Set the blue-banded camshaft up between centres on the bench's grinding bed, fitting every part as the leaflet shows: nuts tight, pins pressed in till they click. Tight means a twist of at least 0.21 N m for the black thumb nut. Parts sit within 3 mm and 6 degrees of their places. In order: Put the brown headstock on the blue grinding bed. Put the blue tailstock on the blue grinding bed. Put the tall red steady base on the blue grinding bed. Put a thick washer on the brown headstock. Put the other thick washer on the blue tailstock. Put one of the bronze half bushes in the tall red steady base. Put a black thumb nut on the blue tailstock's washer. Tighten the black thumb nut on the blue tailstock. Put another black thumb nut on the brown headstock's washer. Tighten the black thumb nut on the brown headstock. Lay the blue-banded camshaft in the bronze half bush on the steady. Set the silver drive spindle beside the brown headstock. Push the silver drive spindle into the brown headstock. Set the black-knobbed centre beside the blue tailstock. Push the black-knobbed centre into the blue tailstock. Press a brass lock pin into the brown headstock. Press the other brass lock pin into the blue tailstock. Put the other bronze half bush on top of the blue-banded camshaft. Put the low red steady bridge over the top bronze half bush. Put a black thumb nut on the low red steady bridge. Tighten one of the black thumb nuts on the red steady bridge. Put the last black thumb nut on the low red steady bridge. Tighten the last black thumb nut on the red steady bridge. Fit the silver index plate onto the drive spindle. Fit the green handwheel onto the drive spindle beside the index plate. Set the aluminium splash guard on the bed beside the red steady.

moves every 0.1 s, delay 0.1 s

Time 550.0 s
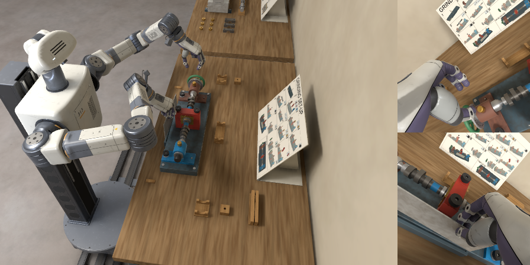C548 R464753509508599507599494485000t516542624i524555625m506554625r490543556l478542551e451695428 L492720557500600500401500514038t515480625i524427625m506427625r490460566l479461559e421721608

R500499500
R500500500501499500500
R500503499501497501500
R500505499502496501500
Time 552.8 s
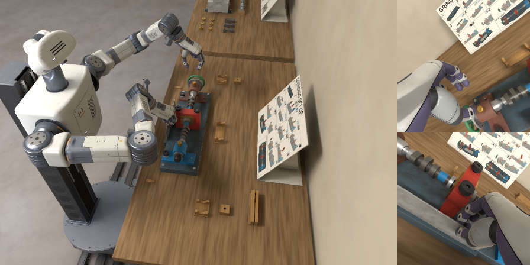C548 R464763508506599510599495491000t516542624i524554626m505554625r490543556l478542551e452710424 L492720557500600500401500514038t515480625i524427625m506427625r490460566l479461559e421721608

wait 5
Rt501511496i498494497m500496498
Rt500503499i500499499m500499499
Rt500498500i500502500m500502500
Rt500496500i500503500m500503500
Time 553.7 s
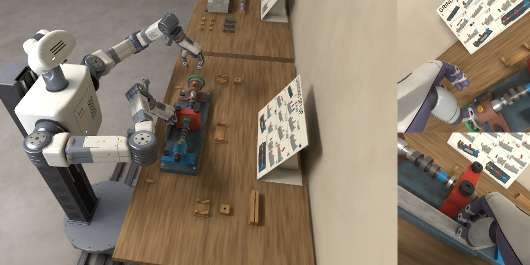C548 R464763508506599510599495491000t516541625i524555625m505554625r490543556l478542551e452710424 L492720557500600500401500514038t515480625i524427625m506427625r490460566l479461559e421721608

Rt500493500i500506500m500506500r500499501l500500501
Rt500489500i500509500m500510500r500498504l500498504
Ri500507500m500507500r500499503l500499503
Rt499495500m501504500r500498506l501498505
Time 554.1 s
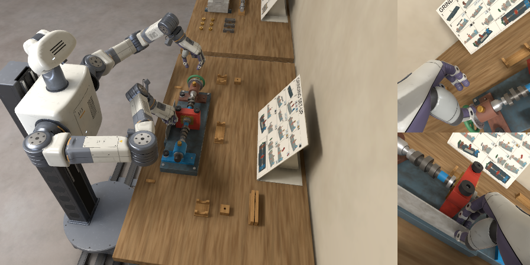C548 R464763508506599510599495491015t516532625i524563625m505563625r490542558l478541553e452710424 L492720557500600500401500514038t515480625i524427625m506427625r490460566l479461559e421721608

Ri499500500r500499504l500500503
Rr500500504l500500503
Rr500500502l500500502
Rr500500502
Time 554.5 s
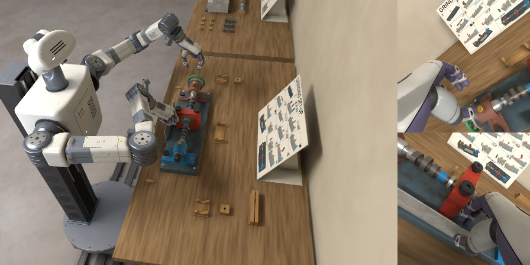C548 R464763508506599510599495491020t515529625i523564625m506564625r490541563l478540557e452710424 L492720557500600500401500514038t515480625i524427625m506427625r490460566l479461559e421721608

R500497500r500500502
R500487500r500500502l501500501
R500475500
R500466500r500499501
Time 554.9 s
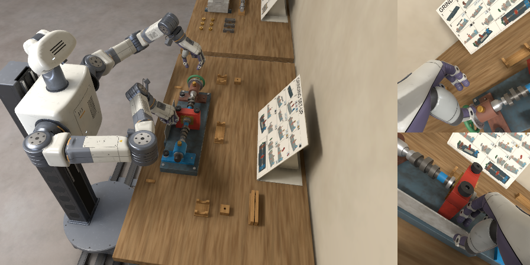C548 R464760508506599510599495491020t515529625i523564625m506564625r490541565l479540559e452708424 L492720557500600500401500514038t515480625i524427625m506427625r490460566l479461559e421721608

R499463498l500499501e499473498
R498462492e497461492
R496465483e494452483
R493471472e493460472
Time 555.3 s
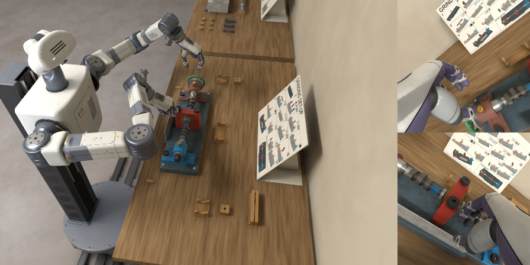C548 R464746507506599510599495491020t515529625i523564625m506564625r490540566l479539560e451694421 L492720557500600499401500514038t515480625i524427625m506427625r490460566l479461559e421721608

R490479463e493475464
R489484458
R489485457
R489485459
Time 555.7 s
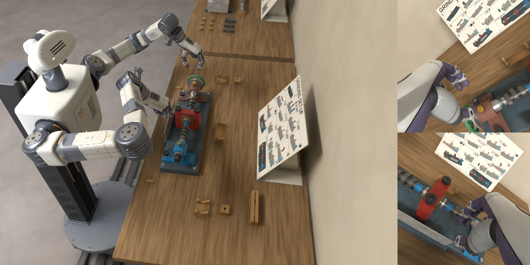C548 R460737492506599510599495491020t515529625i523564625m506564625r490540566l479539560e448687406 L492720557500600499401500514038t515480625i524427625m506427625r490460566l479461559e421721608

R490486462
R492489469
R494493478
R497496489
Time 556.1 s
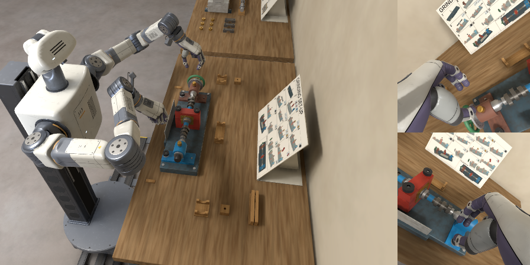C548 R456732479506599510599495491020t515529625i523564625m506564625r490540566l479539560e444685393 L492720557500600499401500514038t515480625i524427625m506427625r490460566l479461559e421721608

hold
hold
hold
hold
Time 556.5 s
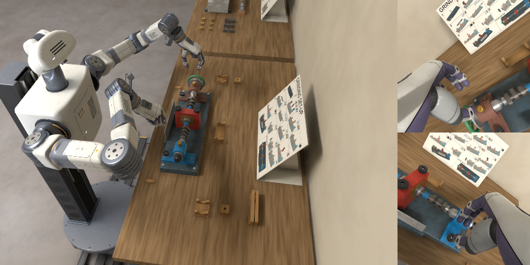C548 R456732477506599510599495491020t515529625i523564625m506564625r490540566l479539560e444684392 L492720557500600499401500514038t515480625i524427625m506427625r490460566l479461559e421721608

hold
hold
hold
hold
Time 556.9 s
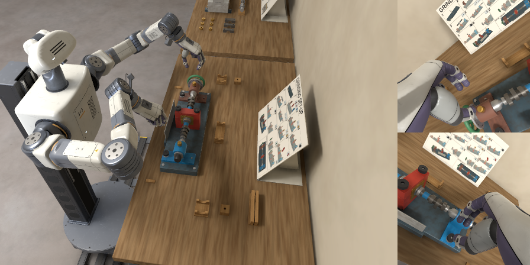C548 R456732477506599510599495491020t515529625i523564625m506564625r490540566l479539560e444684392 L492720557500600500401500514038t515480625i524427625m506427625r490460566l479461559e421721608

hold
hold
hold
hold
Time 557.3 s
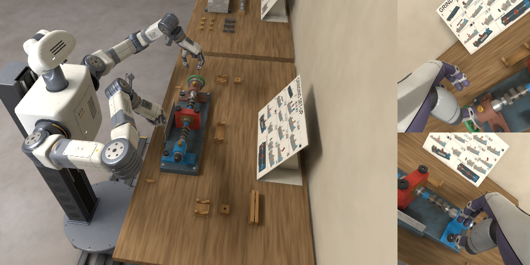C548 R456732477506599510599495491020t515529625i523564625m506564625r490540566l479539560e444684392 L492720557500600500401500514038t515480625i524427625m506427625r490460566l479461559e421721608

done
